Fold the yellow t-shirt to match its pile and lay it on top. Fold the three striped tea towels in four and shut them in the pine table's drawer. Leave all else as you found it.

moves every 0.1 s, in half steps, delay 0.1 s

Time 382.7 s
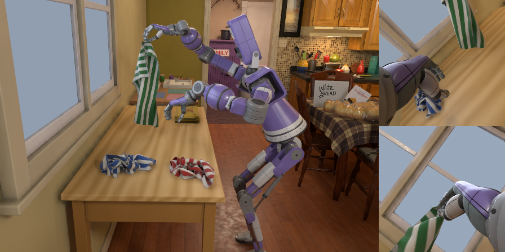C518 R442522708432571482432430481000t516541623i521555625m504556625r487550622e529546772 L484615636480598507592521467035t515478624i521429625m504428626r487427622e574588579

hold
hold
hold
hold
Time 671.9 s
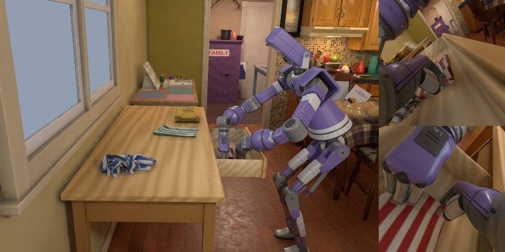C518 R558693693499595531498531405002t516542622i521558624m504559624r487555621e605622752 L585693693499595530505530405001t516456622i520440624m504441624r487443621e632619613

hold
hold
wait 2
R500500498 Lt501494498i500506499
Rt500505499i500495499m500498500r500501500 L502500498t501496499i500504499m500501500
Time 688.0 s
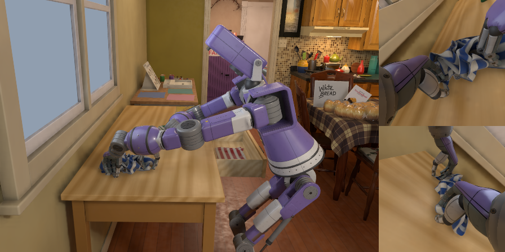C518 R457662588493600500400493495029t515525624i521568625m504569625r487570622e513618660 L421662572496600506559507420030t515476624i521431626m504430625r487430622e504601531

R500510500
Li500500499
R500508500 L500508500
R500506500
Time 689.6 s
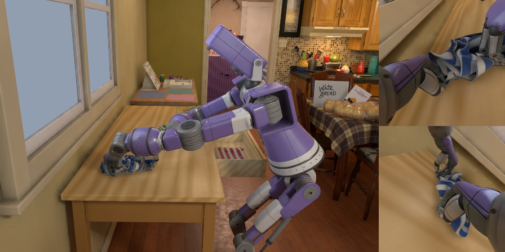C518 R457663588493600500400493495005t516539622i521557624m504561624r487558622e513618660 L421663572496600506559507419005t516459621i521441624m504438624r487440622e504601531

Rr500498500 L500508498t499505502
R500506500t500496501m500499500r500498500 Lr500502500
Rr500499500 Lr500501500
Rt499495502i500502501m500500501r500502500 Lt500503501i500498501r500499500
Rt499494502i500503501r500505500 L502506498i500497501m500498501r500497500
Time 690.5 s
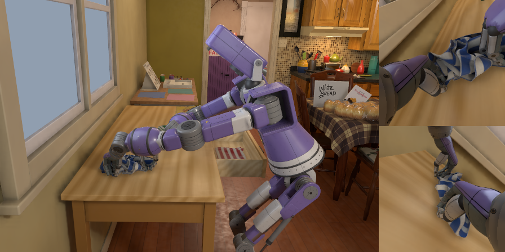C518 R457663588493600500400493495008t515537623i521560625m504560625r487561622e513618660 L421662572496600506559507420005t515460622i521441625m504439624r488442622e504601531

Rt500504499i500496499m500498499r500494500 Li500506498r500501500
Rt501511496i500492497m500496498r500495500
Rt501514495i500491497m500495498 Lt501492497i500507498r500501500
Lt501491497
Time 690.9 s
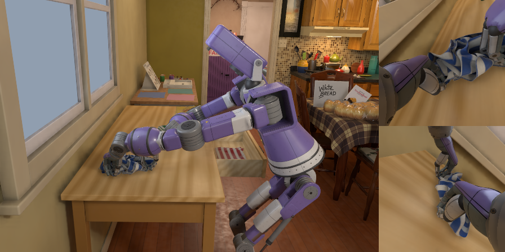C518 R457663588493600500400493495002t516541622i521556624m504559624r487556622e513618660 L421662572496600506559507420001t516457622i521441624m504441624r487443622e504601531

L500508498m500502500
Rt501509497 Li499507498r500501500
Lm500503499
R498506500t501510497r500499500 L500506498t501490496i499508497r500501500
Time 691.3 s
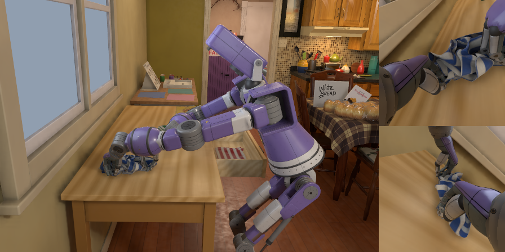C518 R457663588493600500400493495001t516541622i521556624m504559624r487555622e513618660 L421662572496600506559507419001t516457622i521442625m504441624r487444622e504601531

Ri499494498m500496499 L500506498
hold
Rt501510496
Ri500493498m501496499r500499500
hold
L500508498
R500506500t501511496m500496499
hold
L500506500
Li500508498
Ri499493498
Rr500499500
Rm500495499 Lr500501500
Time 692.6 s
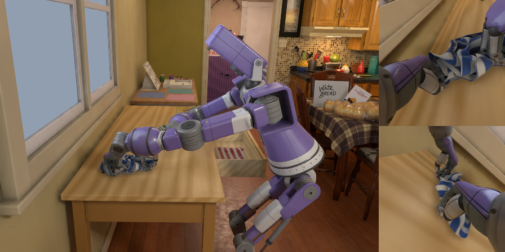C518 R457663588493600500400493495001t516541623i521556625m504558625r487553622e513618660 L421662572496600506559507420001t516457622i521442625m504441624r487444622e504601531

Rm500495498
Ri500493497
Rt501512495
hold
hold
Rt501512496
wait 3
R506494498500498500500 L502494494
R514478494500496500500 L502480488
R522454492500494500500 L504458480i499508497
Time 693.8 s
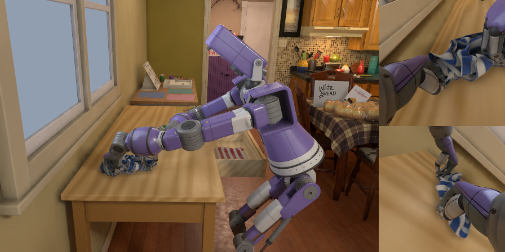C518 R458662588493600500400493494000t516542623i521557625m504557625r487553622e513618661 L421662571496600505559507419000t516457622i521442625m504442624r487445622e504600529

R528438492500490500500 L508442476500502500500
R532434498500484500500i499492497 L512434472
R534434504500478500500e492468530 L516432472502504500500
R536440514500476500500 L522434470502504500500
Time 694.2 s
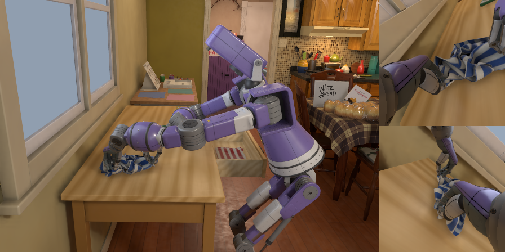C518 R463651587493600499401493487000t516542623i521557625m504557625r487553622e512615663 L422652567496600505558507419000t516457622i521442625m504442624r487445622e506596521

R536440522500474500500 L528436470502504500500
R536444528500472500500 L532438470500504500500e520468444
R534446532500472500500 L536442472500506500500e522468448
R532448538500474498500 L538442472502506500500
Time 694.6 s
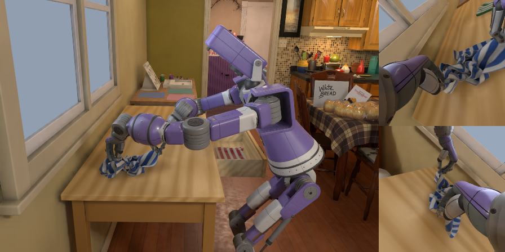C518 R471638591492600497406492467000t516542623i521557625m504557625r487553622e513607675 L429637560496600506556507417000t516457622i521442625m504442624r487445622e511589506

R530450540500474498500 L540444474
R526450542500474500500 L542444476500504498500
R522448542500474500500 L542444480500506498500
R516446542500474500500 L544440486500506500500
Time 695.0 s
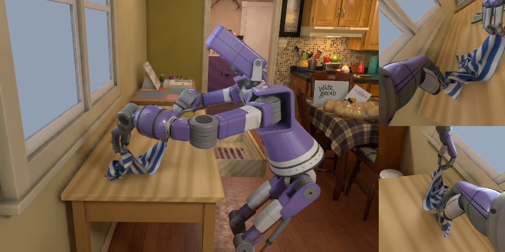C518 R477627600493600496414492450000t516542623i521557625m504557625r487553622e518601687 L437625555496600506553508415000t516457622i521442625m504442624r487445622e516585497

R512446542502476502500 L546442490500504502500
R510446542504476504500 L548444492498504504500
R508446544504478504500 L552446494496504506500e530474466
R506448544504478506500 L554448496496506506500e534472466
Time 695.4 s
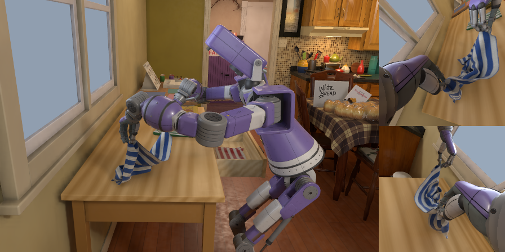C518 R479617607492600496423491437000t516542623i521557625m504557625r487553622e522595693 L445615553494600506550508414000t516457622i521442625m504442624r487445622e521581491

R504452546506478506500 L554450496496506506500
R504450546506478506500 L556448496496504506500
R504452546506480504500 L556450496496504504500
R504450546504480504500 L556448498496504504500
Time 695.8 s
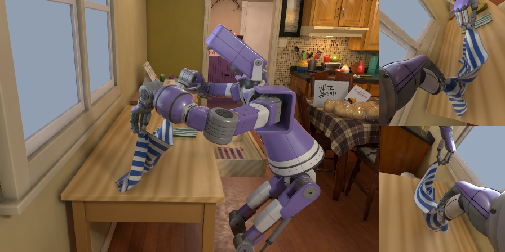C518 R480605618487599498436490424000t516542623i521557625m504557625r487553622e529588702 L458602552488599503547508412000t516457622i521442625m504442624r487445622e529575484

R502450544504480504500 L554450498496504506500
R502446542506478506500 L552448500496504506500
R502442540506478506500 L552446500496504506500
R502436538504482506500e510472510 L550442500498504508500
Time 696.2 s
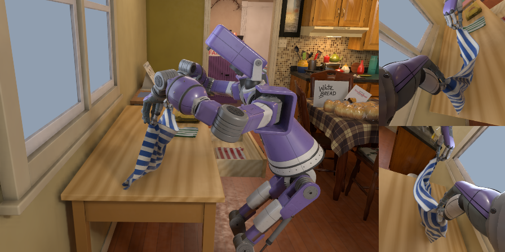C518 R481594627483599500448491415000t517542623i521557625m504557625r487553622e532583705 L469592551484599500544507411000t516457622i521442625m504442624r487445622e535572480

R500436534504488508500e508470508 L544442500498502508500e522476488
R500434530504490510500 L542442500500500508500e520474492
R500434526502490510500 L538444500500500508500e518474494
R500446522502492508500 L530454500500500508500e512484496
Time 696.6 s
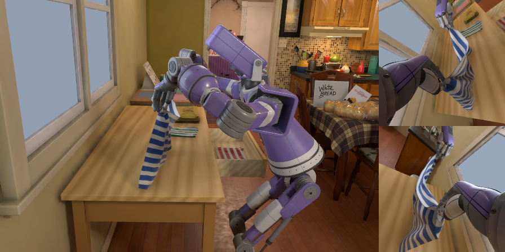C518 R481581634478597500457490410000t517542623i521557625m504557625r487553622e533578706 L478580551478597499543509410000t516457622i521442625m504442624r487445622e539567478

R500458516r500499500 L522464502
R500478508500498502500 L510482500500500502500
hold
hold
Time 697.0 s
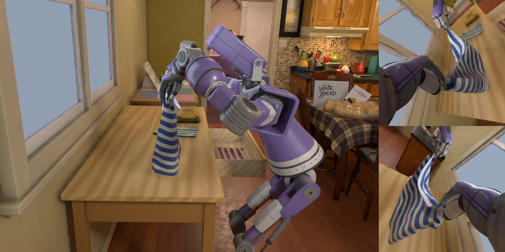C518 R481574637475597500460489409000t517542623i521557625m504557625r487552622e533576706 L482574551474597499542511410000t516457622i521442625m504442624r487445622e540566478

hold
hold
hold
hold
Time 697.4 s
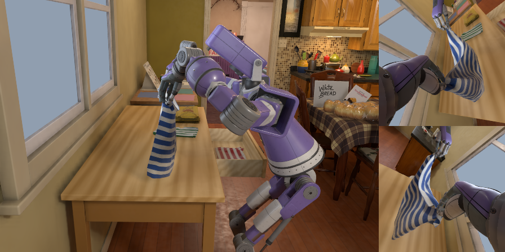C518 R481574636475597500460489409000t517542623i521557625m504557625r487552622e533576706 L482574551474597499542510410000t516457622i521442625m504442624r487445622e540566478

hold
hold
hold
hold
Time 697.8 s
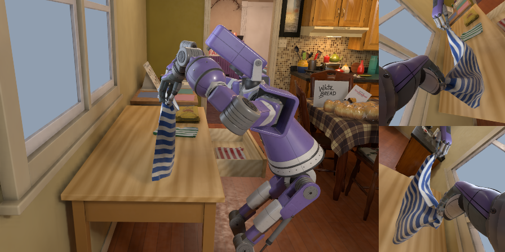C518 R481574636475597500460489409000t517542623i521557625m504557625r487552622e533576706 L482574551474597499542510410000t516457622i521442625m504442624r487445622e540566478

hold
hold
hold
hold
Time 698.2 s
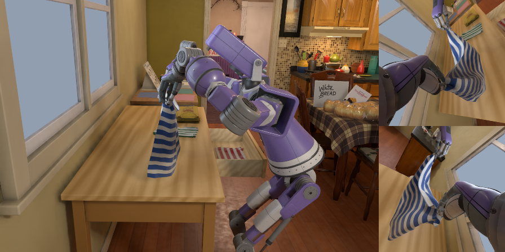C518 R481574636475597500460489409000t517542623i521557625m504557625r487552622e533576706 L482574551474597499542510410000t516457622i521442625m504442624r487445622e540566478

hold
hold
hold
hold
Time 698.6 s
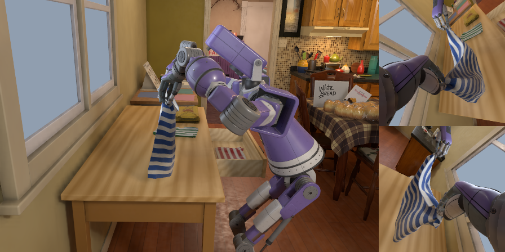C518 R481574636475597500460489409000t517542623i521557625m504557625r487552622e533576706 L482574551474597499542510410000t516457622i521442625m504442624r487445622e540566478

hold
hold
hold
hold
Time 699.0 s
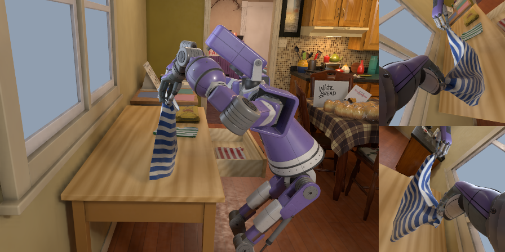C518 R481574636475597500460489409000t517542623i521557625m504557625r487552622e533576706 L482574551474597499542510410000t516457622i521442625m504442624r487445622e540566478

hold
hold
hold
hold
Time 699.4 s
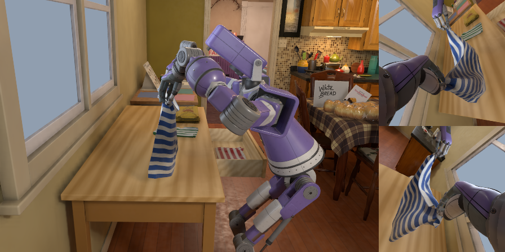C518 R481574636475597500460489409000t517542623i521557625m504557625r487552622e533576706 L482574551474597499542510410000t516457622i521442625m504442624r487445622e540566478

hold
hold
hold
hold
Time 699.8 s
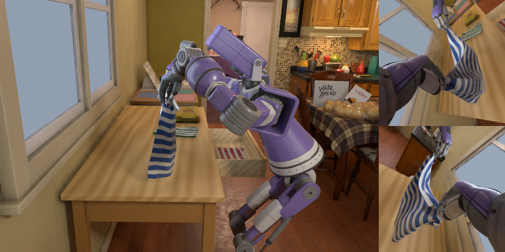C518 R481574636475597500460489409000t517542623i521557625m504557625r487552622e533576706 L482574551474597499542510410000t516457622i521442625m504442624r487445622e540566478

hold
hold
hold
hold
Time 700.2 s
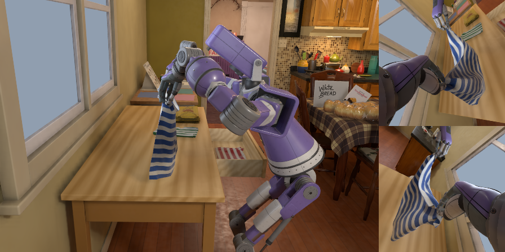C518 R481574636475597500460489409000t517542623i521557625m504557625r487552622e533576706 L482574551474597499542510410000t516457622i521442625m504442624r487445622e540566478

hold
hold
hold
hold
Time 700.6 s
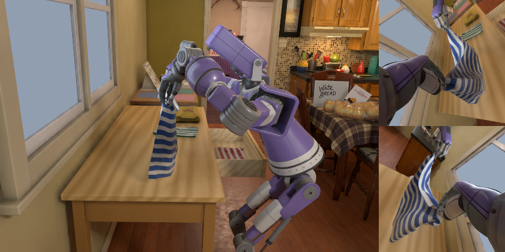C518 R481574636475597500460489409000t517542623i521557625m504557625r487552622e533576706 L482574551474597499542510410000t516457622i521442625m504442624r487445622e540566478

hold
hold
hold
hold
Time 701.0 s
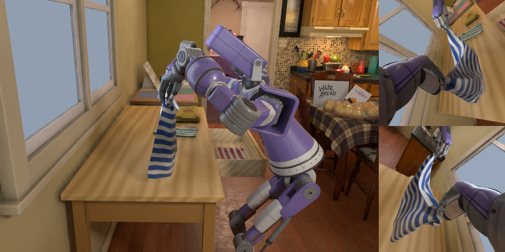C518 R481574636475597500460489409000t517542623i521557625m504557625r487552622e533576706 L482574551474597499542510410000t516457622i521442625m504442624r487445622e540566478

hold
hold
hold
hold
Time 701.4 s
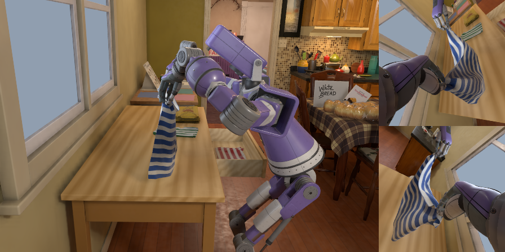C518 R481574636475597500460489409000t517542623i521557625m504557625r487552622e533576706 L482574551474597499542510410000t516457622i521442625m504442624r487445622e540566478

hold
hold
hold
hold
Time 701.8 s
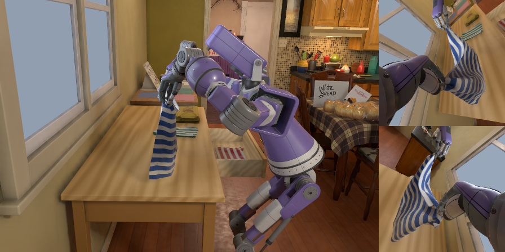C518 R481574636475597500460489409000t517542623i521557625m504557625r487552622e533576706 L482574551474597499542510410000t516457622i521442625m504442624r487445622e540566478

hold
hold
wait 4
R500496508502498500500 L502498498500502500500
R500494518502494500500 L502494494500506500500
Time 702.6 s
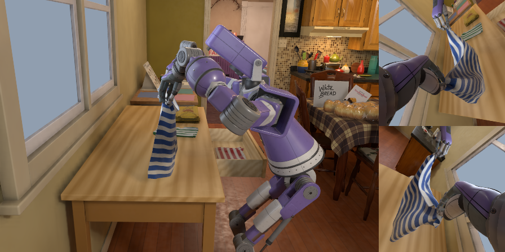C518 R481574637475597500460489409000t517542623i521557625m504557625r487552622e533576706 L482574551474597499542510410000t516457622i521442625m504442624r487445622e540566478

R500490528502492500500 L502490488498508500500
R500488536502490500500 L500488486498510500500
R500486540504490500500 L500486486498510500500
R500486540504490500500 L500486486498510500500
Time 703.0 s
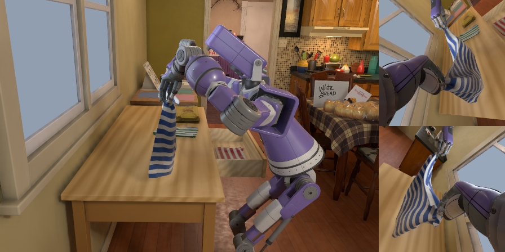C518 R480572641474597500465490407000t517542623i521557625m504557625r487552622e534576706 L482572549474597500538510408000t516457622i521442625m504442624r487445622e540566477

R500488532502490500500 L502488488498510500500
R500492524502492500500 L502492490498508500500
R500496514i499491497 L500496494
hold
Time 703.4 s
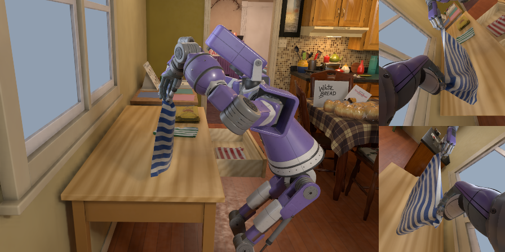C518 R480570648474597499472492404000t517542623i521557625m504557625r487552622e536575707 L482570547474597500531509405000t516457622i521442625m504442624r487445622e540565478

hold
Rm501496499
hold
hold
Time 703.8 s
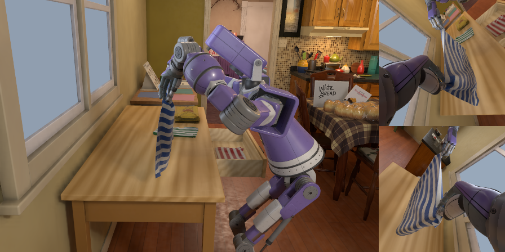C518 R480569649474597500472492404000t517542623i521557625m504557625r487552622e536575707 L482569547474597500531508405000t516457622i521441625m504442624r487445622e540565478

Rt500512495m500496498
hold
hold
hold
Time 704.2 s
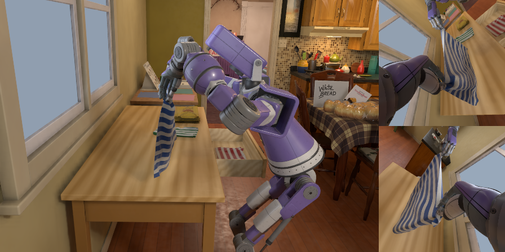C518 R480569649474597500472492404000t517542623i521557625m504556625r487552622e536575707 L482569547474597500531508405000t516457622i521441625m504442624r487445622e540565478

hold
hold
hold
hold
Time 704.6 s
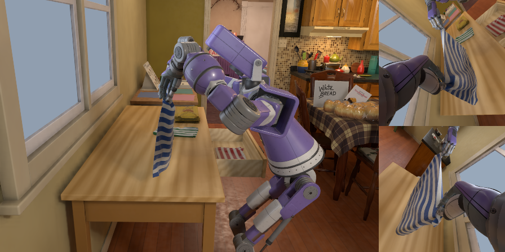C518 R480569649474597500472492404000t517542623i521557625m504556625r487552622e536575707 L482569547474597500531508405000t516457622i521441625m504442624r487445622e540565478

hold
hold
hold
hold
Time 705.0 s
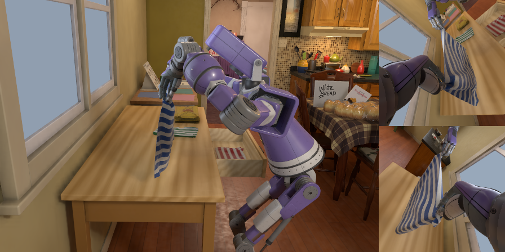C518 R480569649474597500472492404000t517542623i521557625m504556625r487552622e536575707 L482569547474597500531508405000t516457622i521441625m504442624r487445622e540565478

hold
hold
hold
hold
